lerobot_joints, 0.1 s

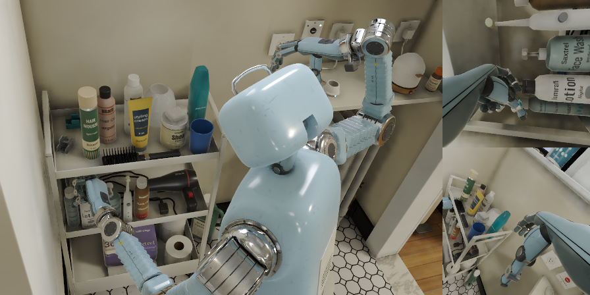R joints -23 64 115 130 -71 115 -158, 214 -427 1060, 0 0 -100, 99 -14 0, 108, tips 16 23 126, 25 155 127, 7 155 127, -11 156 122, -28 156 103. L joints 31 0 -20 68 -49 -4 3, 682 -53 621, 78 28 -56, -51 81 -31, 52, tips 16 -55 128, 25 -123 127, 7 -123 127, -9 -63 72, -20 -61 63. Torso joints 241. Camera 2 623 1749, 25 -68 -69, -88 -46 14
{"right_j1.pos": -23.0, "right_j2.pos": 64.0, "right_j3.pos": 114.8, "right_j4.pos": 130.3, "right_j5.pos": -70.6, "right_j6.pos": 115.2, "right_j7.pos": -158.3, "right_grip.pos": 100, "right_thumb_x.pos": 16.1, "right_thumb_y.pos": 22.8, "right_thumb_z.pos": 126.3, "right_index_x.pos": 24.9, "right_index_y.pos": 155.2, "right_index_z.pos": 127.3, "right_middle_x.pos": 6.5, "right_middle_y.pos": 155.2, "right_middle_z.pos": 127.3, "right_ring_x.pos": -11.4, "right_ring_y.pos": 155.9, "right_ring_z.pos": 122.4, "right_little_x.pos": -28.0, "right_little_y.pos": 155.9, "right_little_z.pos": 103.0, "left_j1.pos": 31.3, "left_j2.pos": -0.4, "left_j3.pos": -19.8, "left_j4.pos": 67.6, "left_j5.pos": -48.6, "left_j6.pos": -3.6, "left_j7.pos": 3.5, "left_grip.pos": 48, "left_thumb_x.pos": 16.2, "left_thumb_y.pos": -55.0, "left_thumb_z.pos": 127.6, "left_index_x.pos": 25.4, "left_index_y.pos": -123.2, "left_index_z.pos": 127.4, "left_middle_x.pos": 6.7, "left_middle_y.pos": -123.3, "left_middle_z.pos": 127.0, "left_ring_x.pos": -9.3, "left_ring_y.pos": -63.0, "left_ring_z.pos": 71.7, "left_little_x.pos": -20.4, "left_little_y.pos": -61.0, "left_little_z.pos": 62.6, "t1.pos": 241.2}

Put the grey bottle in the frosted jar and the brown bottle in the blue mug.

{"right_j1.pos": -23.0, "right_j2.pos": 64.0, "right_j3.pos": 114.8, "right_j4.pos": 130.3, "right_j5.pos": -70.6, "right_j6.pos": 115.1, "right_j7.pos": -158.2, "right_grip.pos": 100, "right_thumb_x.pos": 16.1, "right_thumb_y.pos": 22.8, "right_thumb_z.pos": 126.3, "right_index_x.pos": 24.9, "right_index_y.pos": 155.3, "right_index_z.pos": 127.3, "right_middle_x.pos": 6.6, "right_middle_y.pos": 155.1, "right_middle_z.pos": 127.3, "right_ring_x.pos": -11.4, "right_ring_y.pos": 155.8, "right_ring_z.pos": 122.5, "right_little_x.pos": -28.0, "right_little_y.pos": 155.9, "right_little_z.pos": 103.0, "left_j1.pos": 34.7, "left_j2.pos": -1.2, "left_j3.pos": -18.6, "left_j4.pos": 62.7, "left_j5.pos": -47.9, "left_j6.pos": -3.6, "left_j7.pos": 4.0, "left_grip.pos": 48, "left_thumb_x.pos": 16.3, "left_thumb_y.pos": -53.9, "left_thumb_z.pos": 127.7, "left_index_x.pos": 25.1, "left_index_y.pos": -122.6, "left_index_z.pos": 127.4, "left_middle_x.pos": 6.7, "left_middle_y.pos": -123.1, "left_middle_z.pos": 127.0, "left_ring_x.pos": -9.5, "left_ring_y.pos": -63.1, "left_ring_z.pos": 71.9, "left_little_x.pos": -19.6, "left_little_y.pos": -61.1, "left_little_z.pos": 62.5, "t1.pos": 241.2}
